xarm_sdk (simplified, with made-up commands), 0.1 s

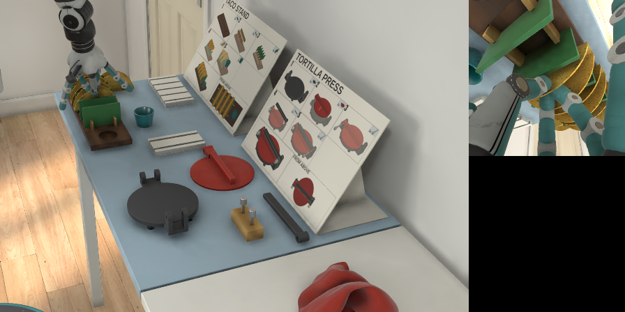R 480 44 103, 20 14 -97, 33 92 21, 4, tips 0 -6 146, 93 -30 144, 7 10 148, -7 10 148, -94 -31 144. Base. Camera -405 -1448 921, 59 62 -51, 73 -68 3
arm.set_servo_cartesian([479.8, 44.2, 102.9, 168.0, 8.0, 158.5])
arm.set_gripper_position(20)
arm.move_thumb(0.0, -5.9, 145.8)
arm.move_index(93.0, -30.4, 144.1)
arm.move_middle(6.7, 9.7, 147.7)
arm.move_ring(-6.9, 9.6, 148.2)
arm.move_little(-94.3, -30.6, 143.7)
base.move(0.0, 0.0, 0.0)

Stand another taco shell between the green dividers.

arm.set_servo_cartesian([479.6, 44.5, 103.1, 168.0, 8.0, 158.6])
arm.set_gripper_position(26)
arm.move_thumb(0.0, -6.3, 145.9)
arm.move_index(90.9, -30.1, 144.2)
arm.move_middle(7.7, 10.7, 147.7)
arm.move_ring(-7.9, 9.7, 148.2)
arm.move_little(-97.0, -31.0, 142.6)
base.move(0.0, -0.1, 0.0)
